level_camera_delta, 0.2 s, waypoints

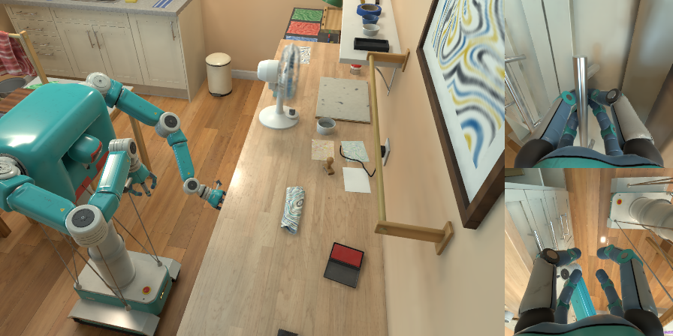R -400 973 913, 13 99 7, -54 2 84, 34, tips 0 -24 123, 24 0 123, 0 24 123, -24 0 123. L -82 1219 1037, 88 44 -18, 44 -64 63, 0, tips 0 6 122, 6 0 124, 0 -6 122, -6 0 123. Base. Camera 2011, 0 69 73, 100 1 0

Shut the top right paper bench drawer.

R500500500500500500499t500500500i499500500m500500500r501500500 L497499501501500500505t500506501i506500499m500495500r494500500 B500500499
